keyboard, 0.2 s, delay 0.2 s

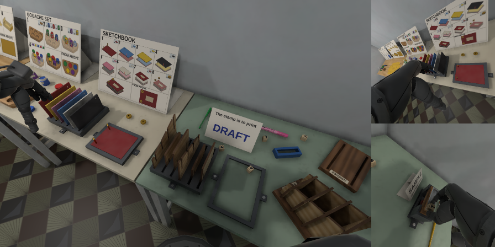R 629 534 89, 0 100 0, 89 0 -46, 11, tips 15 28 124, 15 63 126, 7 45 62, -10 42 56, -22 42 51. L -387 350 342, 0 100 0, 21 0 -98, 96, tips 15 12 123, 21 -106 124, 4 -106 125, -13 -107 122, -28 -104 102. Base. Camera 634, 0 76 65, 100 0 0

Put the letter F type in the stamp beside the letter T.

R> r5 w1 z5 thumb 0 -4 0 index 0 5 0 middle 0 0 4 ring 0 -2 4 little -1 0 1
